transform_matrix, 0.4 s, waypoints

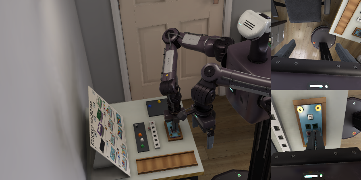R 335 -237 41, 0 0 -100, -98 21 0, 3. L 403 193 442, 0 0 -100, 0 -100 0, 110. Base. Camera 877 1077 1532, -20 -74 -65, -94 33 -9
right matrix: -0.213 -0.977 -0.002 0.335 -0.977 0.213 -0.004 -0.237 0.004 0.001 -1.000 0.041; gripper: 0.003
left matrix: 1.000 0.000 -0.002 0.403 0.000 -1.000 0.000 0.193 -0.002 0.000 -1.000 0.442; gripper: 0.110
base: 0.000 0.000 0.000

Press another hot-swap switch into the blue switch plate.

right matrix: -0.213 -0.977 -0.002 0.335 -0.977 0.213 0.004 -0.237 -0.004 0.003 -1.000 0.042; gripper: 0.018
left matrix: 1.000 0.000 -0.002 0.403 0.000 -1.000 0.000 0.192 -0.002 0.000 -1.000 0.442
